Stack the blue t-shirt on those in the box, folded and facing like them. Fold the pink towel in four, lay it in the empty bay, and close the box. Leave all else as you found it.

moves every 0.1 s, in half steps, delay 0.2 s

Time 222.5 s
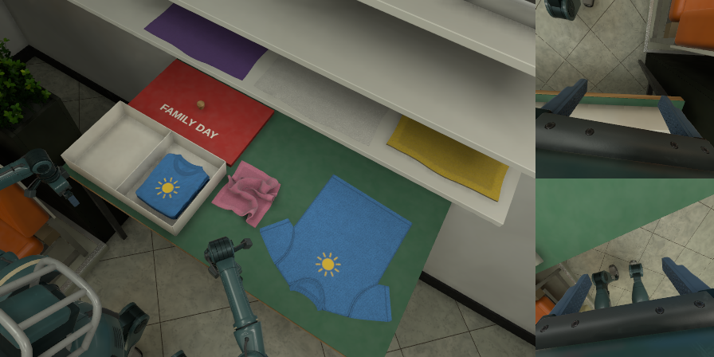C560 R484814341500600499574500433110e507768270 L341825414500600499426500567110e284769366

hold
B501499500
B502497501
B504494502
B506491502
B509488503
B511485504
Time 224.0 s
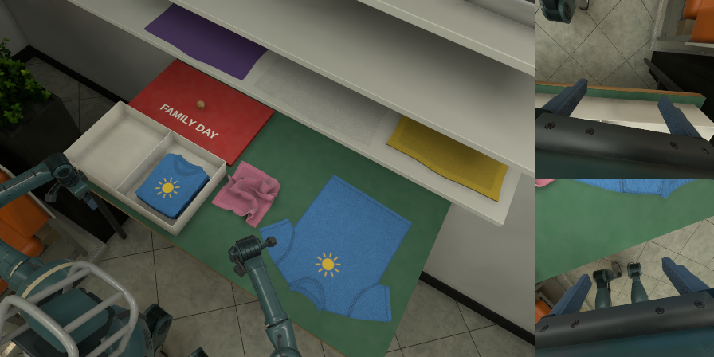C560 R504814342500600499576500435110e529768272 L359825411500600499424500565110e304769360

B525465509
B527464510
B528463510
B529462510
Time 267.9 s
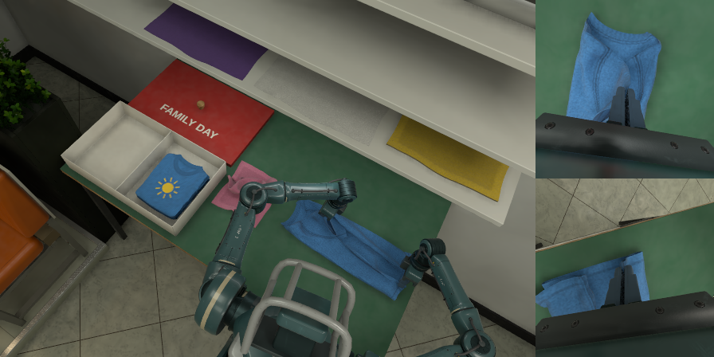C560 R637846341482594471450466420002e655782283 L570836406481598508553504585003e507779390

R506520506493500504500 L507552513489500508500e540526481
R503518503494500503500 L504544507491500505500e529520484
R500514500496500501500 L503532503494500503500
R500510500497500503500 L501522501494500503500
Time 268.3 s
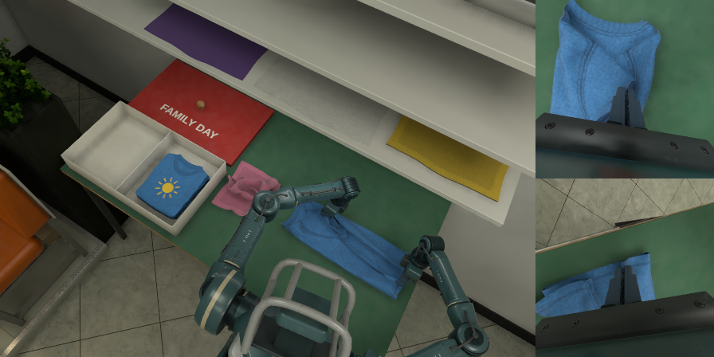C560 R638850343479592466451460422002e653785288 L573848410475597499553514584003e516785386

hold
L500502500
hold
hold
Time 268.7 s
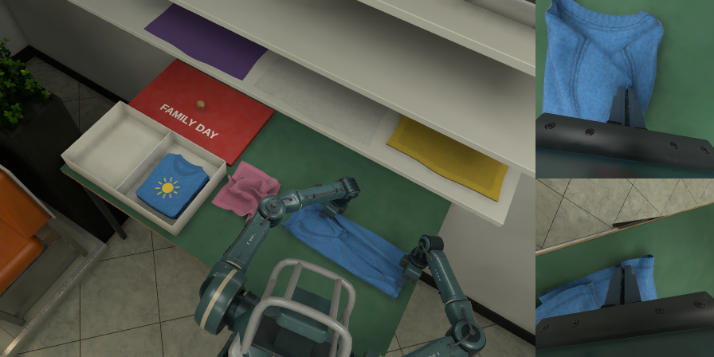C560 R638852343478591464452458423002e652786289 L574852410473596496553519583003e520788384

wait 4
R500498500500500500510 L500500500500500500510
R500494500500500500521 L500498500500500500521
R501492504 L501496504
R504492507500500500514 L505494509500500500509
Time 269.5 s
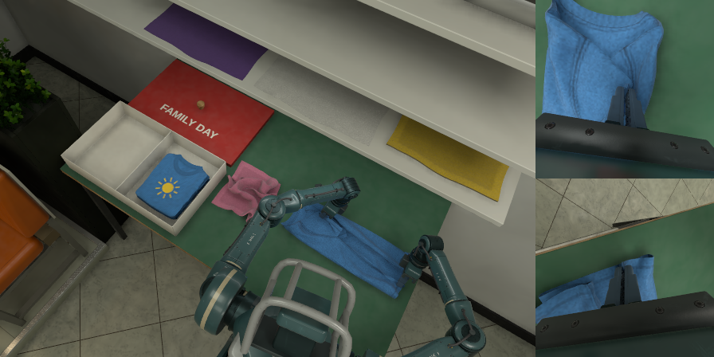C560 R638852343478591464452458423005e652786289 L574852410473596496553518583010e520788384

R511492517 L514492520
R518486527501502499505 L518488527501500499505
R521472536504508493500 L515472519502506490500
R523458539510514487505 L508456509502514482505
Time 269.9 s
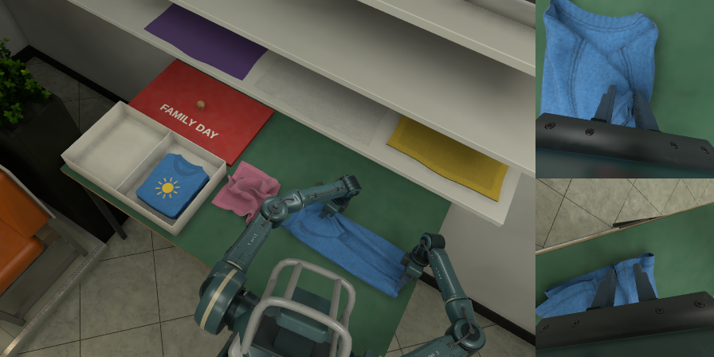C560 R639851345478591464452458423028e652785291 L575851412473596496553518583028e523788382

R523452539513516485500 L504448501503516477500
R523454536513516485500 L504450499503516477500
R514472520507510490500 L504468499
R505490509 L501488501500504494500
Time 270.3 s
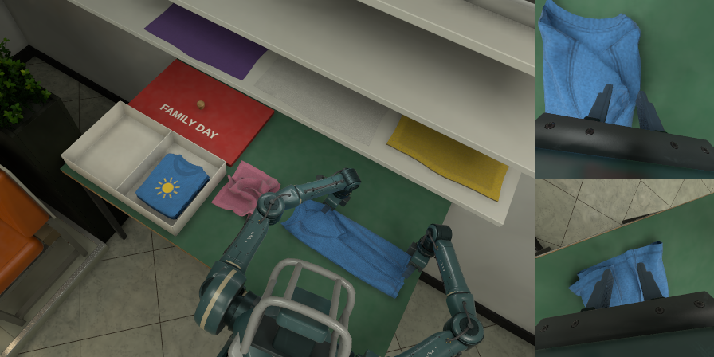C560 R644843353482594472442467425038e650781294 L577843415484599499561511579038e518784385

hold
hold
R499500499
hold
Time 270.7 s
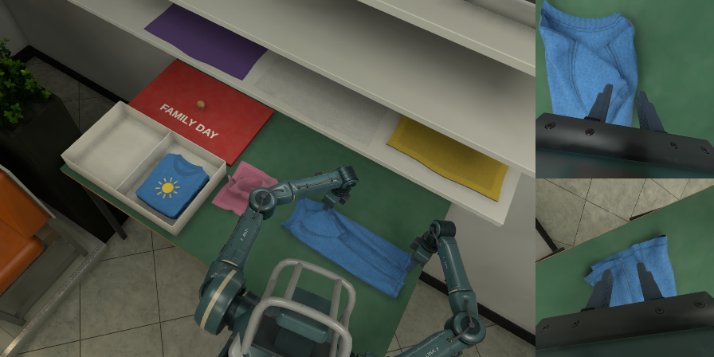C560 R646839356485596476438472427038e650779294 L578839415490600500565506576038e513782388

B500501495
B499504482
B499508464
B499511449
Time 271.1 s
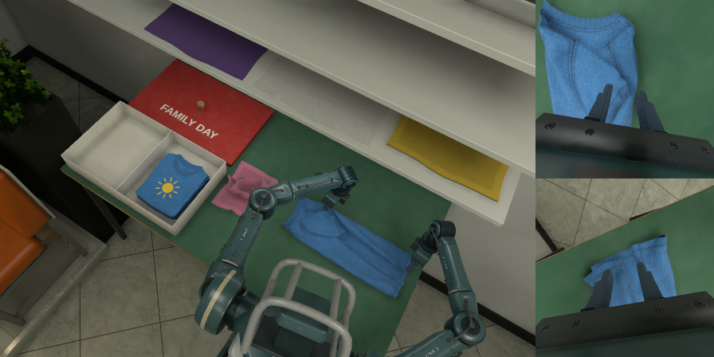C560 R646839356485596476437472427038e650779294 L578839415490600500565506576038e514782388

B499513440
B499513437
B499512442
B499509455
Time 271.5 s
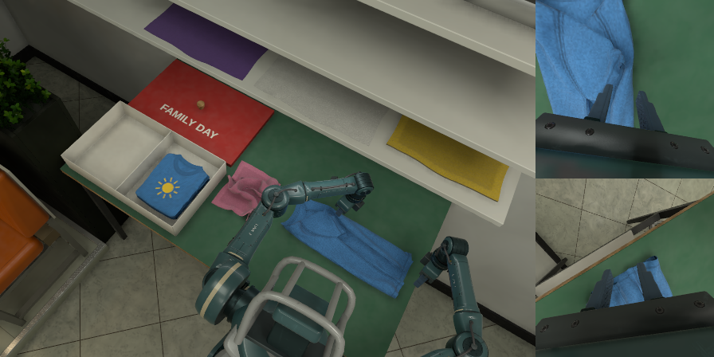C560 R652839340482596478428472436038e647779278 L593839408490600502575506566038e525782390

B499506471
hold
hold
hold
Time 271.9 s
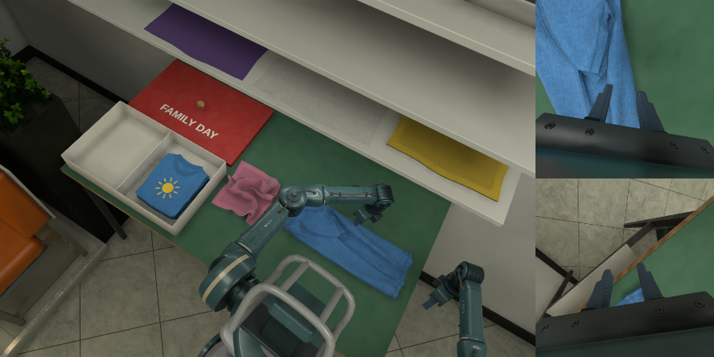C560 R656839324479596481420472447038e643779263 L606839399490599503583506555038e537782391

hold
hold
R504496516500506497500 L500498486501506499500
R509494536502514493504 L501494469504514496504
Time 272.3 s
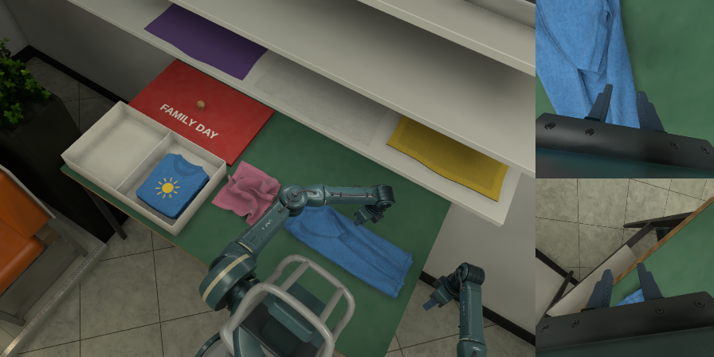C560 R656839324479596481420472447038e643779263 L607839399491600503583506555038e537782391

R515492555504522490500 L504492452506524494500
R517490567504530487500 L505492439507530493500
R517490570505532485500 L507492435509532492500
R514492567505532485504 L508494434507532490505
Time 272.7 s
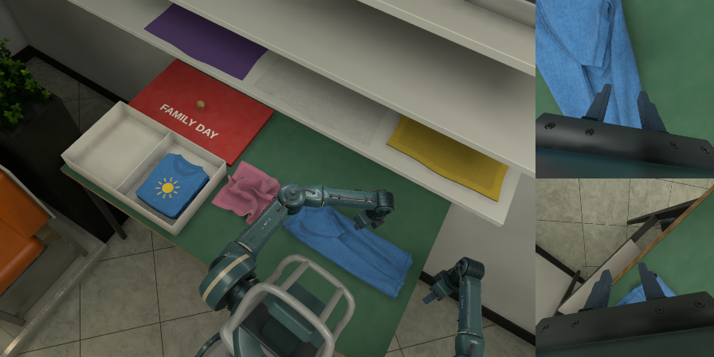C560 R657838330481597484414476455042e641779269 L607838393494600507589503546042e536781392

R513494562505532485500 L513494435507534490500
R512498555505532485500 L517496437507534493500
R505498548506532486500 L520498440507532493500e513490488
R499500540504532487504 L521498444510532493504
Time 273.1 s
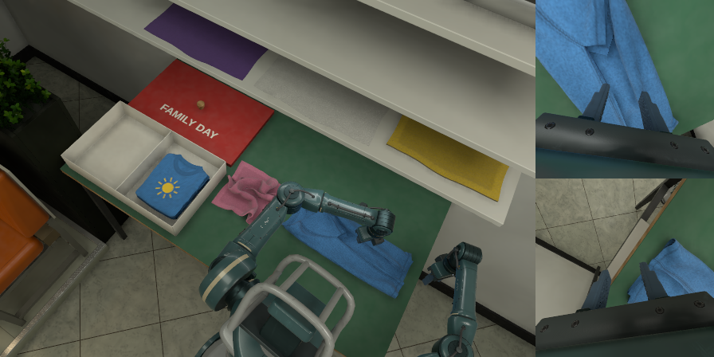C560 R661836344489599490404487476046e637778281 L609837379503599513597494524047e535780392

R495500535506532492500 L522498445511532497500
R492502532507532496500 L524500447514532503500
R491506528508532500500 L526504450514532506500
R491508528508532500504 L526506450514532506504
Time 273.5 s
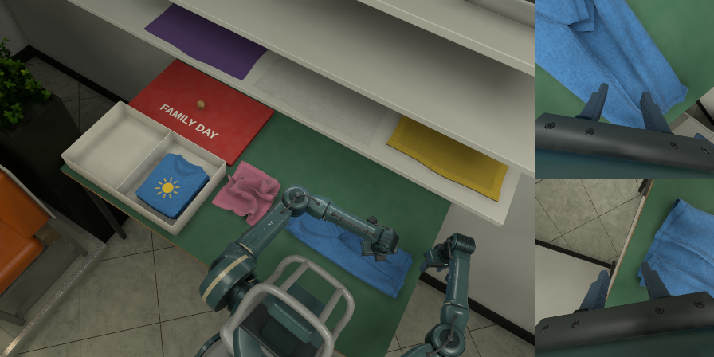C560 R661836354496600496400496500050e634778286 L613836367510598519599490499051e540779388

R491510525508534500500 L526508450515532505500
R490510524507534499500 L529510450515530505500
R490512524507532499500 L533512451515530505500
R488516522508532500500 L535514453514532506500
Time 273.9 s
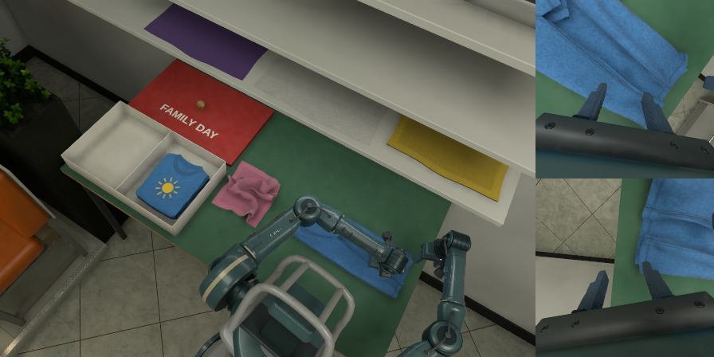C560 R659838360497600503403496524054e633779288 L619837356512596527597495475055e548778379

R487520521510532499500 L538516453515532505500e536502440
R488522517509530497503 L539520454515528505500e531502437
R487530512506518497500e504510499 L539530457510518502500
R489536508503506500500 L535540464504506499500
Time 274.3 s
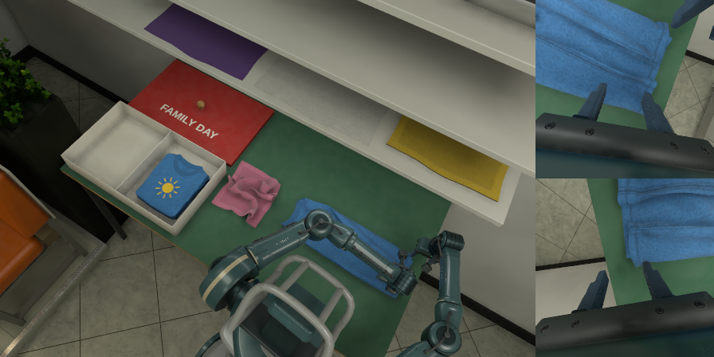C560 R656841364499600509411495546054e633781288 L627840346515593534588503453055e556779367

R491528508 L526534475
R493526504501500499500 L516528482
R497512503 L509512492
L503504497
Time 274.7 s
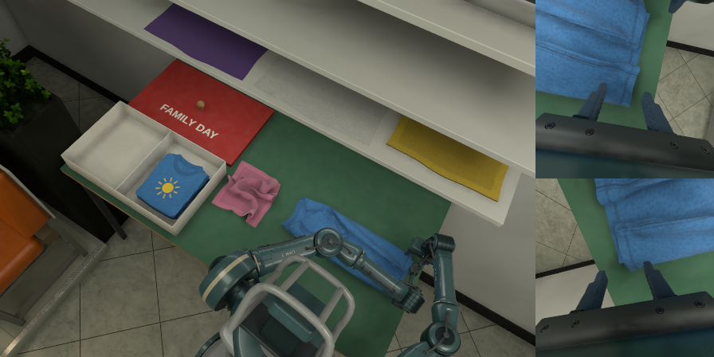C560 R654848367500599512416494553057e633783288 L634848338517591538584507446055e561783355

hold
hold
hold
hold
R496512496503500503500 L496510501503500503500
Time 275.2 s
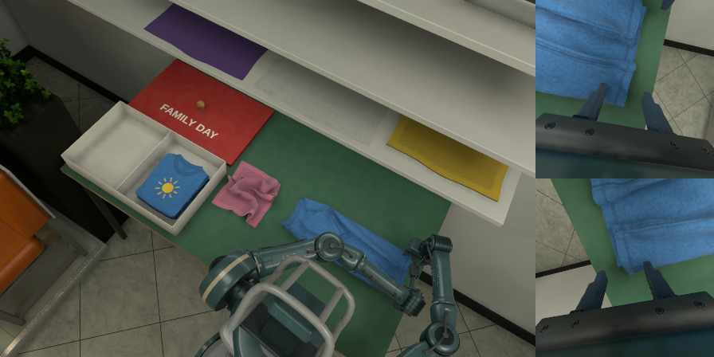C560 R653849367501599513416494553057e633784288 L635849337517591538584506446055e562784353

R492522494503500506500 L491520503504500504500e501522496
R492528494 L493524501
R492526497 L496520504
R494520497 L497516503
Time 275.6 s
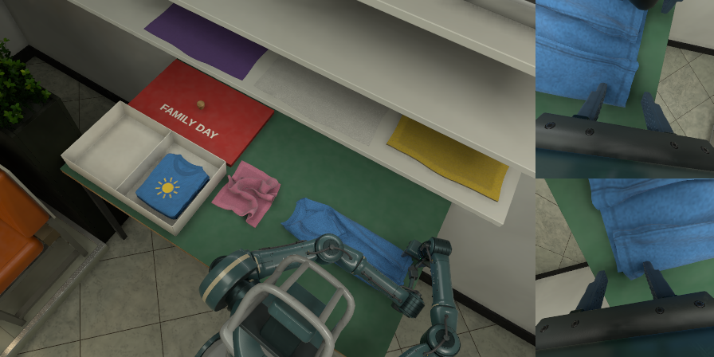C560 R652852366499599514416491553057e634785286 L634852337516591539584509446055e562786353

R499512499 L497512500
L500506500
hold
hold
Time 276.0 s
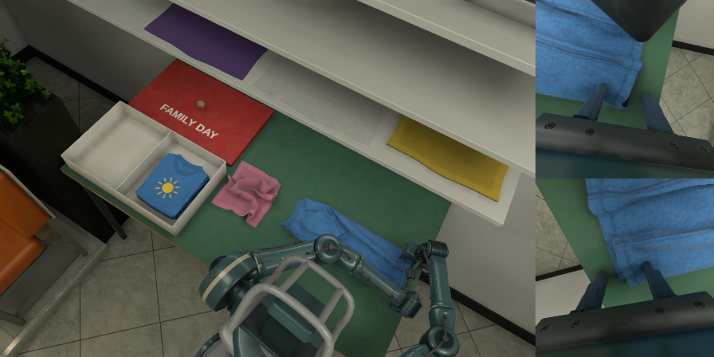C560 R651855366499599514416491553057e634787286 L633854338516591539584508447054e562788353

R500506500 L500508500
R500506500500500500491 L500508500500500503494
R499506501 L497508503
R494506506501500501489 L493508504500500503487
R490506507 L490508507
R489504508500500503491 L490508507500500503491
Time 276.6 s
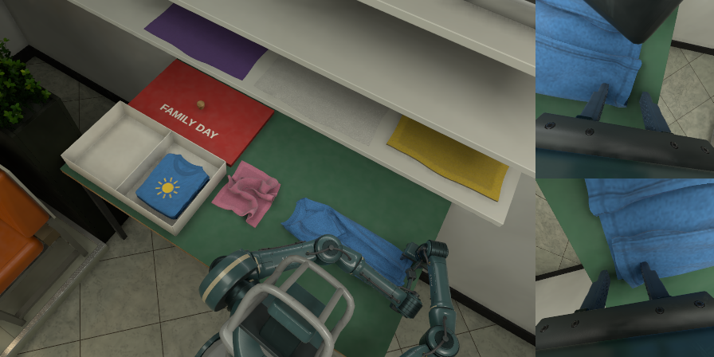C560 R652855365499599514416492553048e634787286 L634854338516591539584508446049e562788353

R489504508 L489506508
R491504505500500500490 L490506507501500501491
R493504504500500500490 L493506507
R497504503500500500490 L494506506500500500490
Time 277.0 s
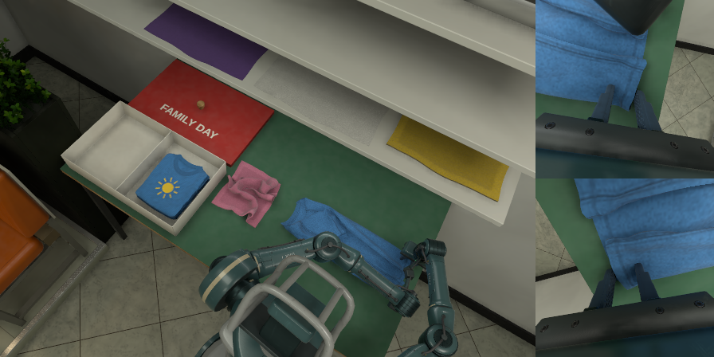C560 R650856367499599514416491553032e633788287 L632854338516591539584508446032e561788355

R494504503 L493506507499500501500
R494506503500500500495 L494508506499500501492
R494506503 L493508507
R496506504497500500495 L494508506
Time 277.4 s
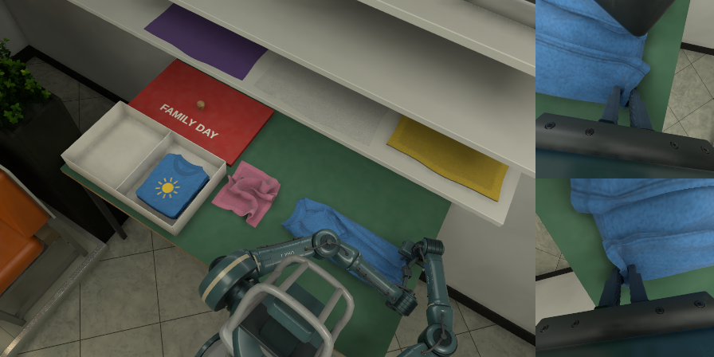C560 R648855368499599515416491553013e633788287 L630854340516590539584509446015e560788357

R494506506497500500495 L494508506500500500495
R496506504500500500500 L493508507
hold
hold
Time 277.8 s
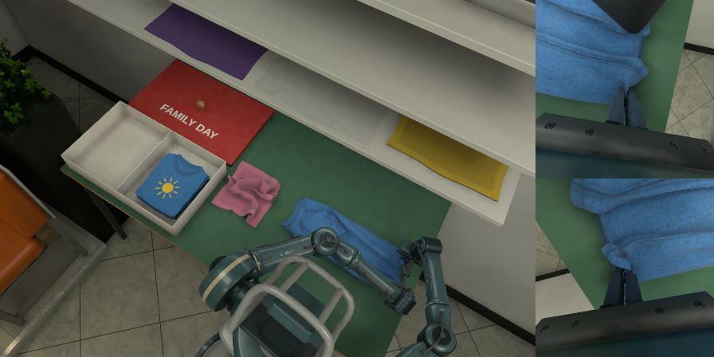C560 R647855368499599514416492553004e633787288 L629854340516590540584509446004e560787359

hold
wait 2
R497494503 L496496504
R496480504 L494484506
R494462506 L494464506
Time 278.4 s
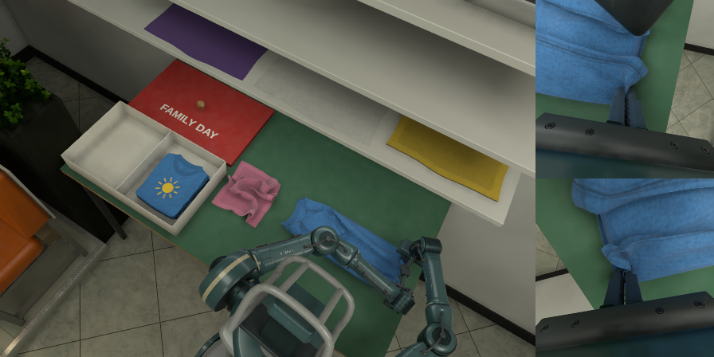C560 R647855368499599514416491553004e633787288 L629854340516590540584508446004e560787359

R490446507 L491448505
R487442510 L489444508
R486444511 L486446511
R481446512 L481446512e487460524
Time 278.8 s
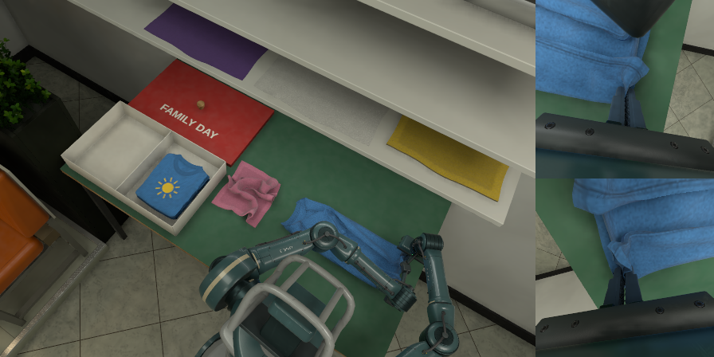C560 R645848370499599514416491553004e633784288 L627847342516590540584509446004e559783362

R476448515 L477448517
R471450516 L473450518
R471454519 L471454519
R468454522 L470454521
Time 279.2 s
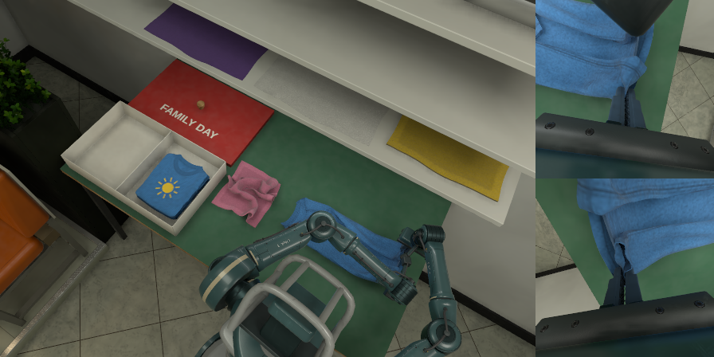C560 R641836372499599514416491553004e632778290 L624836344516590540584509446004e556776367

R467458521 L467458523
R467466521 L468466522
R473472518 L473474518
R480480514 L480480514
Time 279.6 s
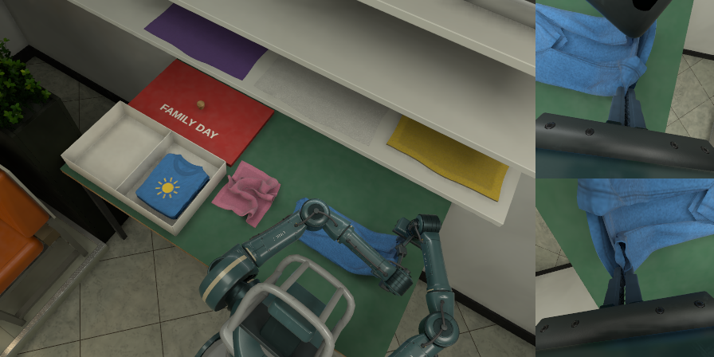C560 R634827377499599514416491553004e629773293 L617826349516591539584509446004e551770374

R487488510 L486486508
R491494505 L493494504
hold
hold
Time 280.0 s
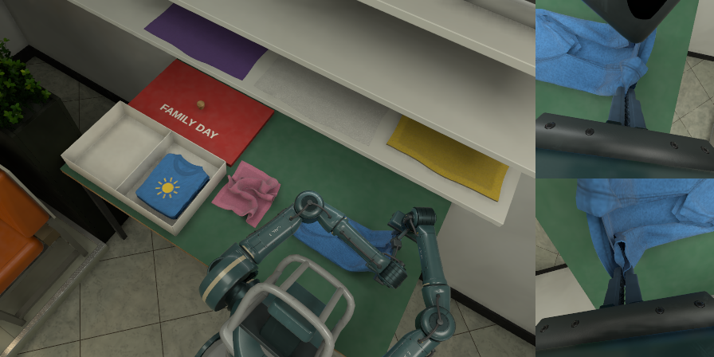C560 R630822380499599514416491553004e626771296 L612821352516591539584509446004e547768379

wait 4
B500501500
B499504500
B497510500
B496516501
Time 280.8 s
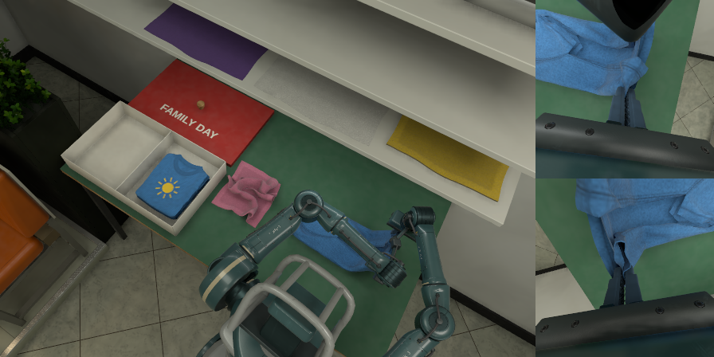C560 R629822380499599514416491553004e626770297 L612821352515591540584509446004e547767379

B495521501
B493525500
B492528500
B492532501
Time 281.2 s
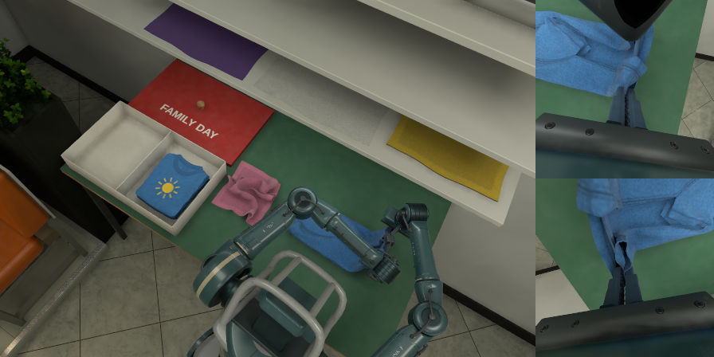C560 R624822383499599514416491553004e621770300 L606821355515591540584509447004e541767382

R500500500 B491535501
B490536501
B490536501
B491536501
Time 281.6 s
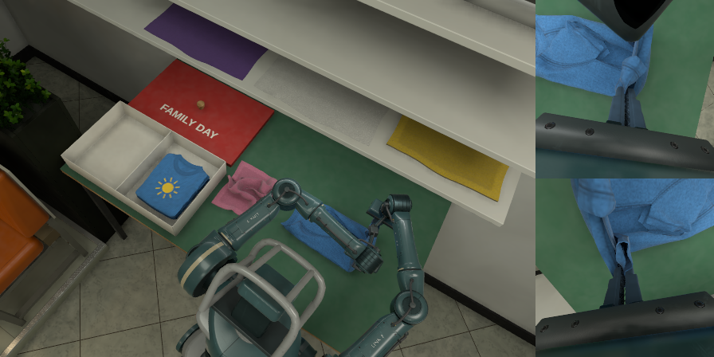C560 R612822391499599514416491553004e609770308 L594821363515591540584509447004e529767390

B491536500
B491534500
B492531501
B493527501
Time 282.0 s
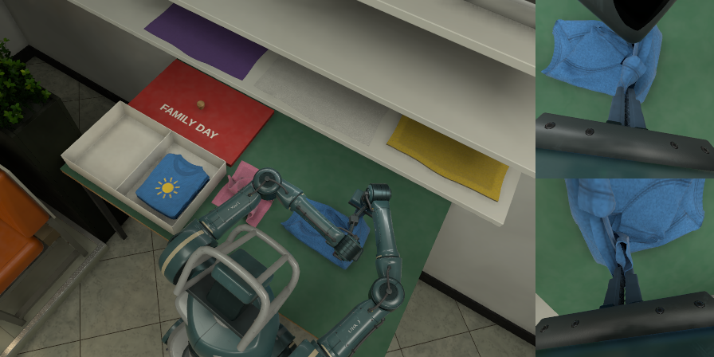C560 R598822400499599514416491553004e595770316 L580821372515591540584509447004e515768398

B494523500
B495519500
B496514500
B498508501
